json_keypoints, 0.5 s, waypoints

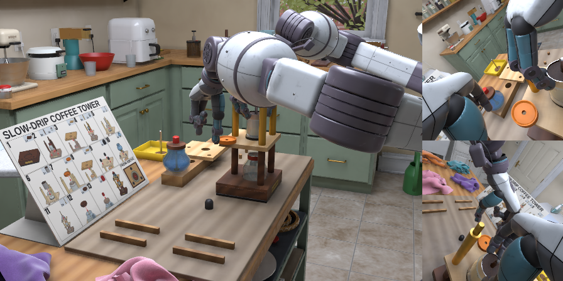R 654 163 249, -2 0 -100, 74 67 -1, 42, tips 22 25 153, 34 88 155, 9 87 154. L 743 289 206, 0 -1 -100, -86 51 -1, 42, tips 22 -15 153, 21 -101 155, 9 -54 93. Base. Camera 158 1355 559, 45 -84 -30, -88 -47 0
{"right": {"points": [656.2, 162.4, 369.3, 631.6, 142.2, 249.5, 677.2, 183.6, 249.0], "thumb": [21.7, 25.4, 153.3], "index": [33.9, 87.6, 154.7], "middle": [8.7, 87.4, 154.1]}, "left": {"points": [742.1, 289.9, 326.2, 715.7, 305.1, 206.0, 769.5, 273.3, 206.4], "thumb": [21.6, -14.9, 153.0], "index": [21.1, -101.2, 154.8], "middle": [8.7, -54.3, 92.7]}, "base": [0.0, 0.0, 0.000]}

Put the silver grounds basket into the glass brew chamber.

{"right": {"points": [656.7, 162.3, 415.4, 628.7, 139.2, 295.8, 680.4, 186.1, 295.0], "thumb": [21.8, 20.3, 153.0], "index": [33.9, 94.3, 154.7], "middle": [8.7, 94.2, 154.0]}, "left": {"points": [742.0, 290.1, 326.4, 715.7, 305.3, 206.2, 769.2, 273.5, 206.6], "thumb": [21.6, -14.8, 153.0], "index": [21.1, -101.4, 154.8], "middle": [8.7, -54.3, 92.0]}, "base": [-0.3, -0.2, -0.001]}
